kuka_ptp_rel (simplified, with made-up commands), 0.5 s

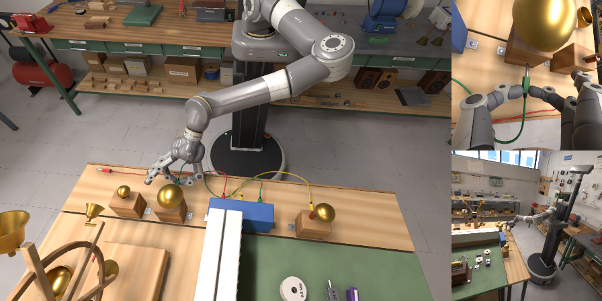R joints -33 90 -69 116 122 61 -36, 628 -269 65, 53 -32 -78, -1 -93 37, 8, tips 0 -18 158, 30 95 176, 0 13 160, -30 99 175. Torso joints 908. Base. Camera 999 -61 760, -60 -6 -80, -8 100 -1

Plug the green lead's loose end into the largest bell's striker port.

PTP_REL {A1 0.64, A2 -0.15, A3 -0.11, A4 -1.99, A5 -0.70, A6 -1.34, A7 1.60}
GRIP(0.0)
